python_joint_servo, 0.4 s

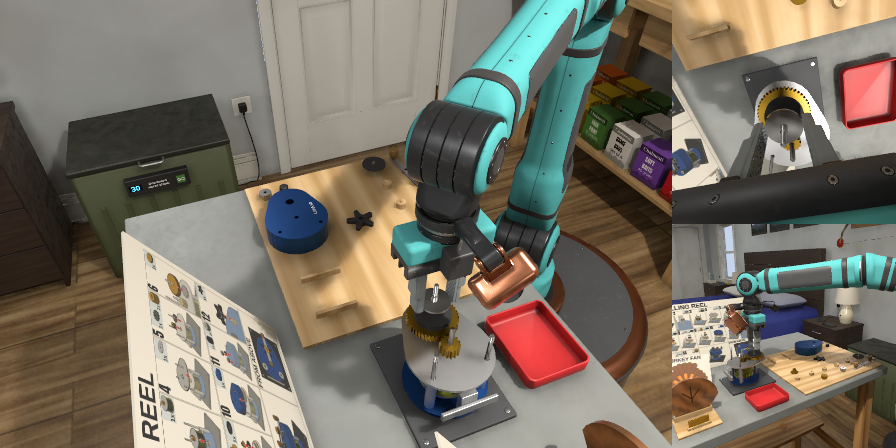R joints -37 -4 101 0 82 -53, 505 333 993, 1 1 -100, -100 0 -1, 41. Camera 750 708 1510, -22 -71 -66, -94 33 -4
arm.servo_j([-0.644, -0.078, 1.763, 0.000, 1.438, -0.929])
arm.gripper.move(0.041)

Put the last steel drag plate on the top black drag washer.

arm.servo_j([-0.643, -0.077, 1.796, 0.000, 1.403, -0.929])
arm.gripper.move(0.031)
